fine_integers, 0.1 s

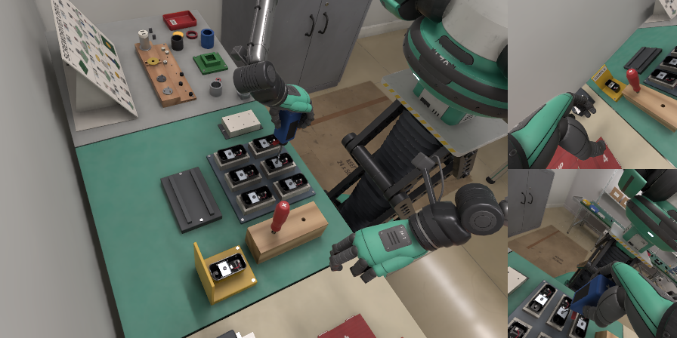R 376 -126 995, -11 -4 -99, -99 -3 11, 36, tips 12 21 124, 21 71 125, 4 73 125, -14 66 122, -27 67 109. L 444 238 1010, -1 -3 -100, -97 26 0, 54, tips 15 -12 124, 23 -81 125, 6 -81 126, -10 -40 66, -21 -40 59. Base. Camera 775 337 1584, -35 -49 -80, -89 45 11
37637,-12584,99463,21838,-21057,-814,3587,1198,2107,12387,2148,7095,12542,387,7294,12533,-1372,6589,12175,-2719,6704,10911,44358,23810,101039,18938,-24759,221,5379,1507,-1223,12434,2349,-8094,12512,613,-8110,12553,-982,-3991,6609,-2097,-3952,5949,0,0,0

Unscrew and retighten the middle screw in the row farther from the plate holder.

37647,-12583,99514,23518,-19190,-598,2052,1655,6299,10692,2012,4736,11792,419,5874,12107,-1260,6207,12069,-2712,6691,10909,44351,23797,101059,18938,-24762,224,5388,1513,-1166,12433,2348,-8111,12514,610,-8114,12549,-984,-3992,6606,-2073,-3953,5963,12,-8,1
